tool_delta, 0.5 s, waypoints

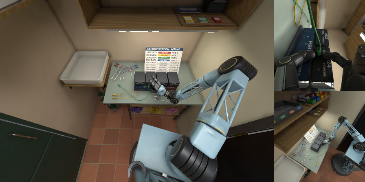R 125 790 591, -85 -1 53, 0 -100 -2, 23, tips 0 -24 158, 30 122 159, 0 22 160, -30 118 162. Base. Camera 895, 0 83 55, 100 0 0

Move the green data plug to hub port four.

R533501452t500500500i500503497m500500500r500505496 B500500500
